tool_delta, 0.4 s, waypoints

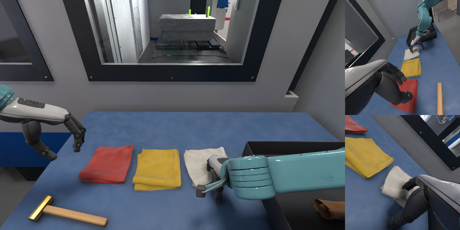R 126 454 279, 0 100 1, 1 -1 100, 87, tips 15 0 125, 21 99 124, 5 105 123. L -250 282 255, 9 98 -15, -82 -1 -58, 32, tips 15 -23 124, 21 -70 126, 4 -71 125. Base. Head 0 36. Camera 470, 0 58 81, 100 0 0

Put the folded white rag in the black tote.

R500507502500500500492t500500500i500494501m500489502 L500500500500500500499t500500500i500500500m500500500 B500500500
